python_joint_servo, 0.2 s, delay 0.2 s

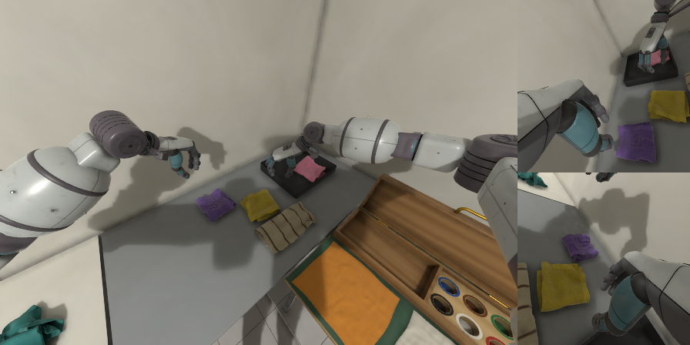R joints 94 53 -94 89 109 -45 -43, 739 -220 960, 2 3 -100, 39 92 3, 50, tips 21 23 153, 30 93 154, 5 93 154. L joints 64 49 -42 121 55 -76 25, 659 148 1107, 8 -4 -100, -86 50 -9, 24, tips 21 -36 153, 30 -81 155, 6 -81 154. Torso joints 531. Base. Head -10 42. Camera 157 -15 1514, 73 -13 -67, -17 -98 0
right.servo_j([1.641, 0.924, -1.640, 1.553, 1.909, -0.786, -0.751])
right.gripper.move(0.050)
right.move_thumb(0.021, 0.023, 0.153)
right.move_index(0.030, 0.093, 0.154)
right.move_middle(0.005, 0.093, 0.154)
left.servo_j([1.112, 0.850, -0.733, 2.105, 0.960, -1.330, 0.431])
left.gripper.move(0.024)
left.move_thumb(0.021, -0.036, 0.153)
left.move_index(0.030, -0.081, 0.155)
left.move_middle(0.006, -0.081, 0.154)
torso.move(0.531)
base.move(0.000, 0.000, 0.000)
head.move(-0.175, 0.734)

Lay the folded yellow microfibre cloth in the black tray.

right.servo_j([1.578, 0.856, -1.579, 1.471, 2.029, -0.951, -1.090])
right.move_index(0.030, 0.092, 0.154)
left.servo_j([1.110, 0.850, -0.733, 2.104, 0.960, -1.329, 0.431])
left.move_thumb(0.022, -0.035, 0.153)
left.move_index(0.030, -0.080, 0.155)
left.move_middle(0.006, -0.080, 0.154)
head.move(-0.176, 0.735)
